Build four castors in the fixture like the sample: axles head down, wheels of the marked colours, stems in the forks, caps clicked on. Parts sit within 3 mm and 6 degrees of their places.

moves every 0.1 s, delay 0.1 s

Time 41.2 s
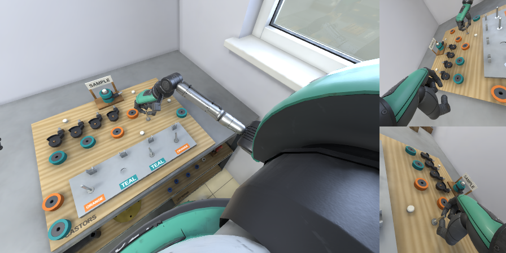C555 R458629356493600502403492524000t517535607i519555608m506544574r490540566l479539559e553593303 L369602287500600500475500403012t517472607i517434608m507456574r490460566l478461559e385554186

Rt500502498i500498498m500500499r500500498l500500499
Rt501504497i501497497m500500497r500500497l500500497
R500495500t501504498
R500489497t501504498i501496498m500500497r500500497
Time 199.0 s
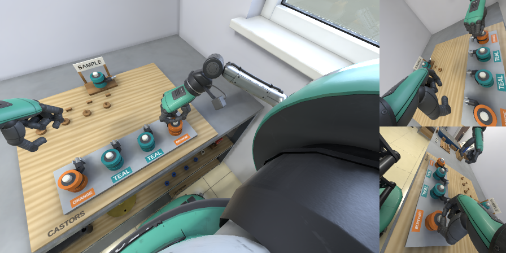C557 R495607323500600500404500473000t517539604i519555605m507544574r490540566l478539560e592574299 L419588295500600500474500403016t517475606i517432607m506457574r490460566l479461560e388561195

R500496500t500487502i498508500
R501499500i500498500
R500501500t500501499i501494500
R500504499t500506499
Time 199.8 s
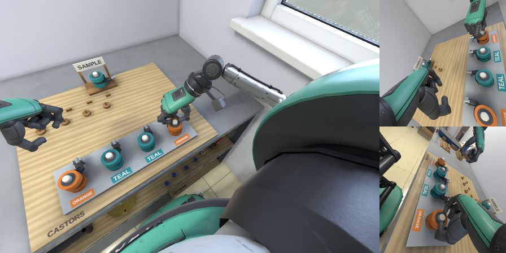C557 R495608322500600500404500473013t518527606i518566608m507544574r490540566l478539560e592574298 L419588295500600500474500403016t517475606i517432607m506457574r490460566l479461560e388561195

hold
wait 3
Rt500504500i500495500
hold
Rt500504500i501495500
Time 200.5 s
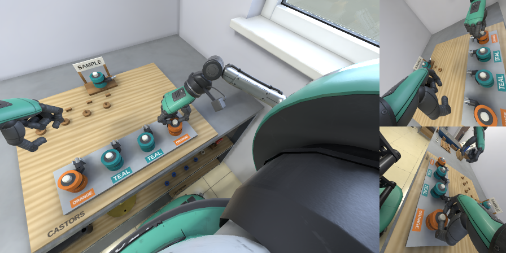C557 R495609322500600500404500473009t518530606i518564608m507544574r490540566l478539560e592574298 L419588295500600500474500403016t517475606i517432607m506457574r490460566l479461560e388561195

Ri501495500
Rt500497500i500499500
Rt500500499i500498499m500500499r500500499l501500499
Rt500503498i500497498m500500497r500500497l501501498
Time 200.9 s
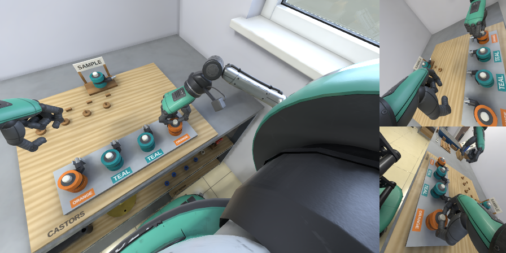C557 R495609322500600500404500473006t518531607i518561608m507544574r490540566l478539560e592574298 L419588295500600500474500403016t517475606i517432607m506457574r490460566l479461560e388561195

Rt501505498i501495497l501501497
Rm500500497r500500497
R500498500t500505498i501493497m500500497r500500497l501500497
R500497500m500500497r500500497
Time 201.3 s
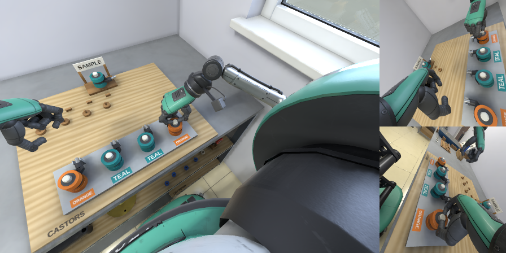C557 R495609322500600500404500473005t518532606i518560607m507544571r490540563l479540557e592574298 L419588295500600500474500403016t517475606i517432607m506457574r490460566l479461560e388561195

R500497500m500500497r500500497l500500498
Rt500506497m500500497r500500497l500500498
R500498499t500503498i501495498m500500497l500500498
Rt500502499i500497499m500500497r500501498l500501498
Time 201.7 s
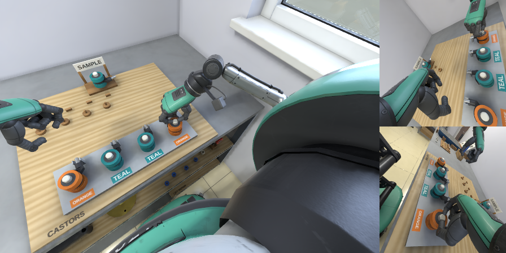C557 R495608322500600500404500473005t518532607i518560608m507544567r490540559l479540554e592574298 L419588295500600500474500403016t517475606i517432607m506457574r490460566l479461560e388561195

R500499500
Rm499500500r499502500l500501500
Rm500500501
Rt500503498i501496498l500500501
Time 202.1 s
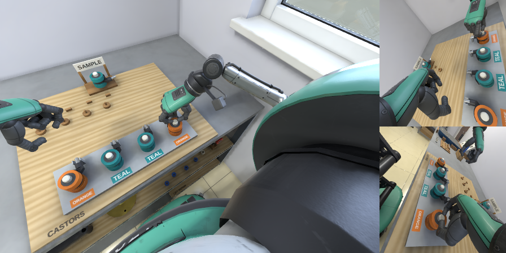C557 R495608322500600500404500473005t518532607i518560608m506544565r490541558l478541553e592574298 L419588295500600500474500403016t517475606i517432607m506457574r490460566l479461560e388561195

hold
hold
R500501500t500501499i500498499
R500502500t500499500i499500500
Ri500501500
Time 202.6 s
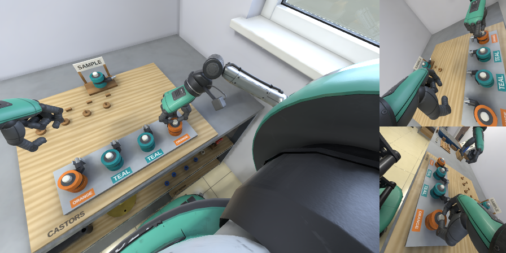C557 R495608322500600500404500473005t518532607i518560608m507544566r490542559l478541553e592574298 L419588295500600500474500403016t517475606i517432607m506457574r490460566l479461560e388561195

R500500500t500498500i500502500
R500496500t500497501i500503500
R500488501t500496500i499503500
R500476505t500492501i499509500m500499503r500500502l500500502
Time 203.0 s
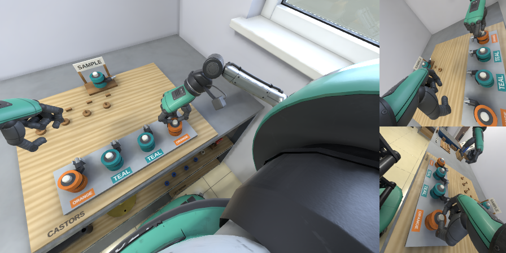C557 R495607322500600500404500473008t518530607i518562608m507544566r490542559l478541553e592574298 L419588295500600500474500403016t517475606i517432607m506457574r490460566l479461560e388561194

R500467511t499493500i499509500m500499505r500499505l501499504
R498464524m499500506
R497467536t499498499m499500505r500499504l501499503
R496473545l500500502
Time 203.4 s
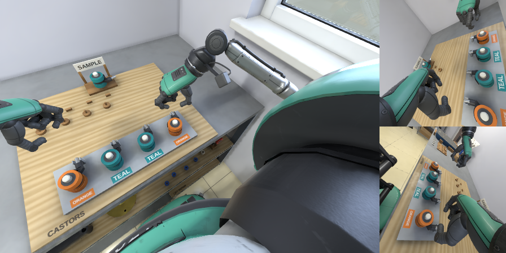C557 R494595328500600501404500473019t517523607i517571608m507543570r490541563l479540557e589571304 L419588295500600500474500403016t517475606i517432607m506457574r490460566l479461560e387561195

R496480548m500500502r500500502
R496488545l500500501
R496493539
R498497527
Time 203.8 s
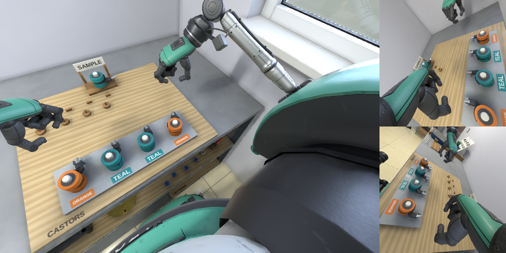C557 R493586347500600499404499473020t516522606i517572608m506543574r490541565l478540559e579569314 L419588295500600500474500403016t517475606i517432607m506457574r490460566l479461560e388561195

R499499515
R500500507
hold
hold
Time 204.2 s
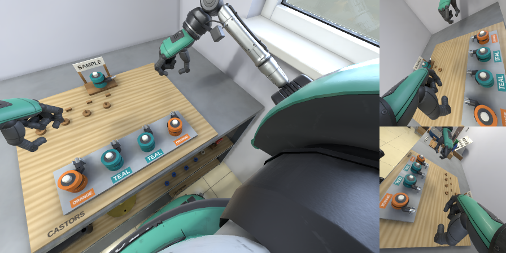C557 R492585355500600500404500473020t516522606i517572608m506543574r490541565l478539559e575568317 L419588295500600500474500403016t517475606i517432607m506457574r490460566l479461560e388561195

hold
Lt500501501i500499502
Lt500506509i499491511m500499509
Lt500518516i501478517m499486534
Lt501528516i505469514m499456548
Lt501530508i504475506m501442540
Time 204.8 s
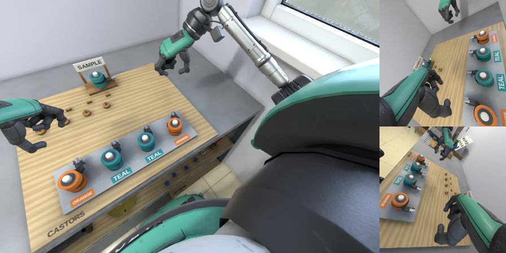C557 R492586355500600500404500473020t516522606i517572608m506543574r490541565l478539559e575568317 L419588295500600500474500403036t518485619i517416622m505453596r490460566l479461560e388561195

Lt498520502i506485500m502450518
Lt497509499m501476502
Lt497504499m500490499
Lm500496500
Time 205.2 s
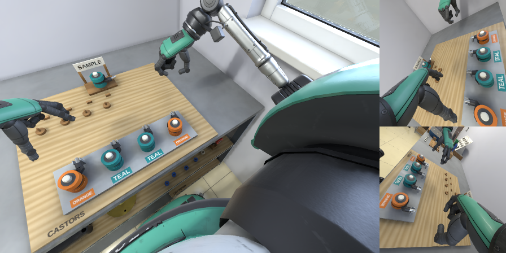C557 R492586355500600500404500473020t516522606i517572608m506543574r490541565l478539559e575568317 L419588295500600500474500403096t516510624i523395624m506397625r490460566l479461560e388561195

hold
L501500500t500493501i500503501m500505500
L505500499499503500500t500487501i500508501m500512500
L511500497499507500500t500484501i500511501m500512500e499498503
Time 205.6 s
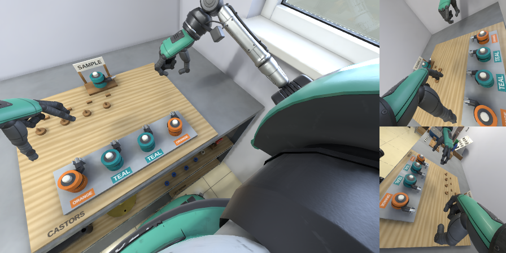C557 R492586355500600500404500473020t516522606i517572608m506543574r490541565l478539559e575568317 L419588295500600500474500404096t515508624i524396625m506397625r490460566l479461560e388561195

L520500496499512499500t500487500i500512500m500512500
L526501495499517499500t500495500i500510500m500511500
L530503495498519499500t500496500i500504500m500505500
L531505495498519499500i500504500m500504500
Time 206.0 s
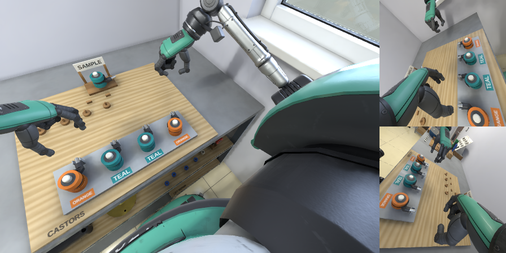C557 R492586355500600500404500473020t516522606i517572608m506543574r490541565l478539559e575568317 L428589293501600498455499411068t515494624i523411626m506412625r490460566l479461560e388562197

L531506495499520499500i500499500m500501500
L530509495499520499500t500494500i500501500m500503500r500500499l500500499
L530513495498519499500t500499500i500502500m500501500r500499500l500501500
L527516496498517499500t500498500i500501500m500501500r500499500l500501500
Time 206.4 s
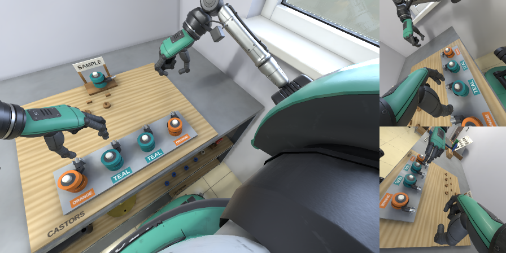C557 R492586355500600500404500473020t516522606i517572608m506543574r490541565l478539559e575568317 L440591292501600496434498425064t515492624i523411626m506414625r490460566l479461560e390565204

L519516497499511500500t500502500i500503500r500500501
L509514498500505500500
L503510499l500499500
L500505500
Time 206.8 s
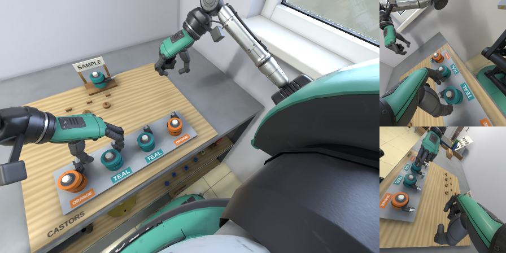C557 R492586355500600500404500473020t516522606i517572608m506543574r490541565l478539559e575568317 L448599290501600494422497438061t515491624i523415626m506415625r490460566l479462560e392569207

hold
hold
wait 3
L500503499
L500508499
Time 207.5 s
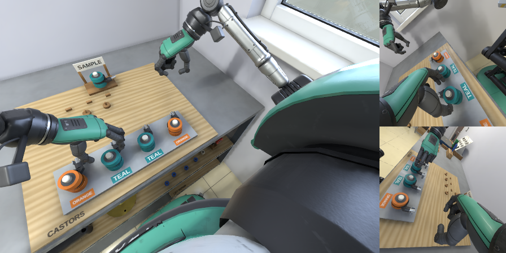C557 R492586355500600500404500473020t516522606i517572608m506543574r490541565l478539559e575568317 L448599290501600494422497438062t515491624i523415626m506415625r490460566l478461560e392569207

L501512499
L501514499
L500513499
L500510500
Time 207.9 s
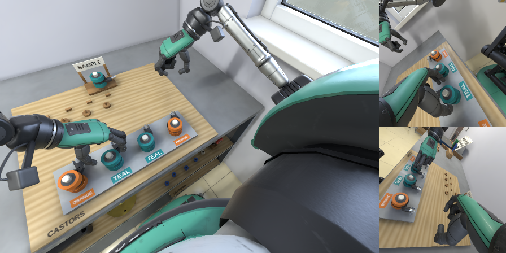C557 R492586355500600500404500473020t516522606i517572608m506543574r490541565l478539559e575568317 L449604290501600494422497438062t515491624i523415626m506415625r490460566l478461560e393571206

L500506500
L500503500
hold
hold
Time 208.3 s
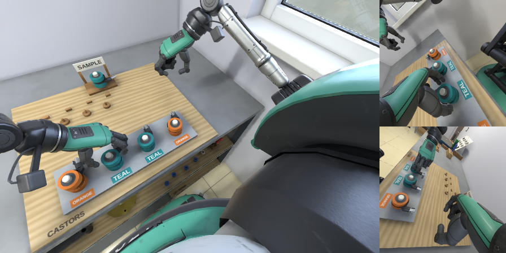C557 R492586355500600500404500473020t516522606i517572608m506543574r490541565l478539559e575568317 L448607290501600494422497438062t515491624i523415626m506415625r490460566l478461560e394572205

hold
Lt500495500i500504500m500505500
hold
Lt500495500i500504500m500505500
Lt500496500i500504500m500505500
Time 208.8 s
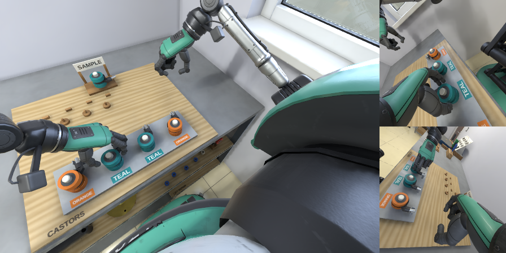C557 R492586355500600500404500473020t516522606i517572608m506543574r490541565l478539559e575568317 L448607290500600494422497438055t515488624i523418626m506418625r490460566l478461560e394572205

Lt500496500i500505500m500505500
Lt500496500i500505500m500505500
Lt500496500i500505500m500505500
Lt500501500i500506500m501500500
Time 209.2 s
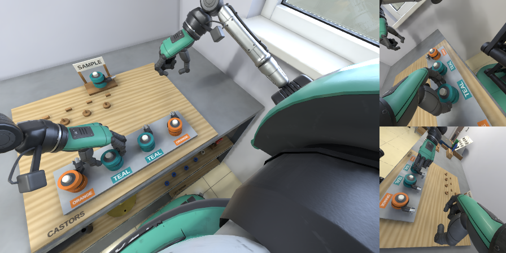C557 R492586355500600500404500473020t516522606i517572608m506543574r490541565l478539559e575568317 L448607290500600494422497438046t515484624i523423626m506423625r490460566l478461560e394572205

Lt500497500i500502500m500502500
Lt501488498i500505499m500505498r500500498l501500498
Lt501479496i499508498m499509497r500500497
Lt501477495i499510498m500510497l501500497
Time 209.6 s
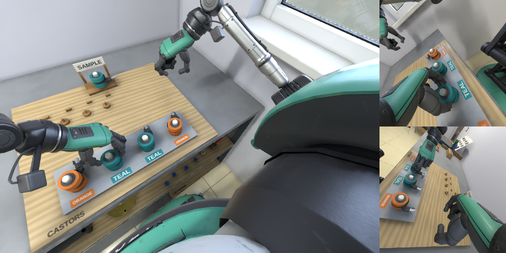C557 R492586355500600500404500473020t516522606i517572608m506543574r490541565l478539559e575568317 L448607290501600494422497438044t515484624i524425626m506425625r490460566l479461559e393572205

L501499499501501500500t501477495i499512498m500512497r500500497
L501498499502501501500r500500497l501500497
L501497499504500501500r500500497
L501496499505500502500r500500497l500500498
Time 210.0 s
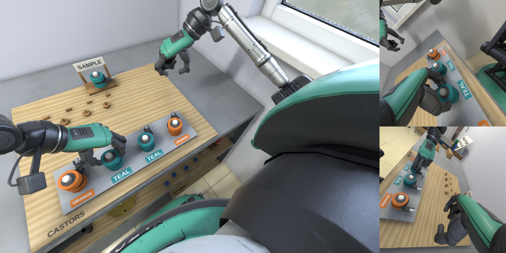C557 R492586355500600500404500473020t516522606i517572608m506543574r490541565l478539559e575568317 L449607290500600496421497438042t515483624i524426626m506425625r490460562l479461556e393572205

L501497498506500502500r500500497l500500498
L501498498505500502500
L501499499503500501500r500499497l500499498
hold
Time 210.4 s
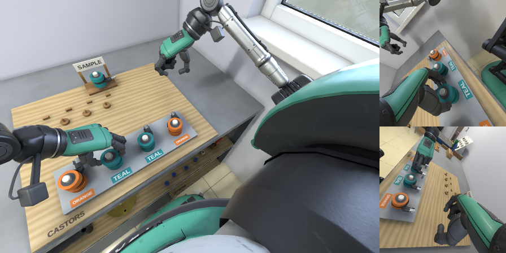C557 R492586355500600500404500473020t516522606i517572608m506543574r490541565l478539559e575568317 L449606290497600504421500438042t515483624i524426626m506425625r491460559l479460553e393571202

L500499500501500500500
hold
Lt502478495r499499499l500499499
hold
hold
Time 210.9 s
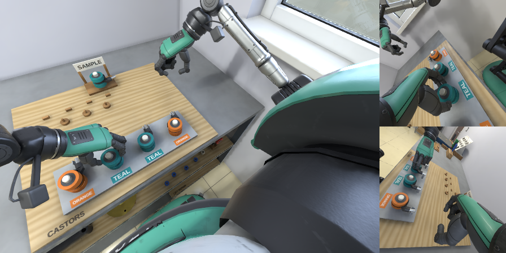C557 R492586355500600500404500473020t516522606i517572608m506543574r490541565l478539559e575568317 L449606290497600505421501438042t515483624i524426626m506425625r490459557l479459552e393571201

L500500500r500498499
L499501499
L500502499
L500503500
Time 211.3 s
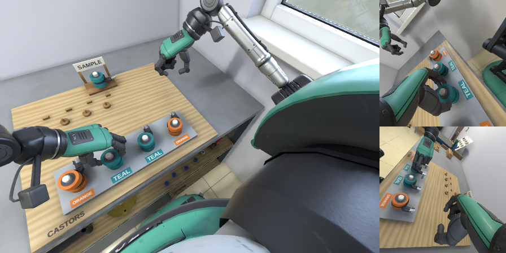C557 R492586355500600500404500473020t516522606i517572608m506543574r490541565l478539559e575568317 L449606289497600505421500438042t515483624i524426626m506425625r490457556l478459551e393571201

L500503501499500500500
L500502501498500499500
L500501501
L499501501499500499500
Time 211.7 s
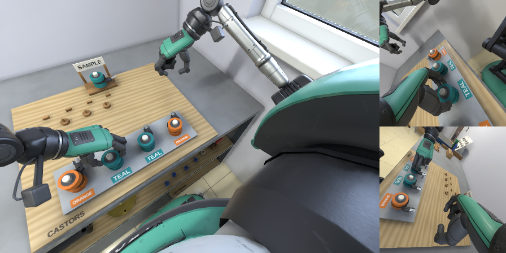C557 R492586355500600500404500473020t516522606i517572608m506543574r490541565l478539559e575568317 L449608290497600503421500438042t515483624i524426626m506425625r490457556l478459551e393572201

L500500500499500499500
hold
L500500500
hold
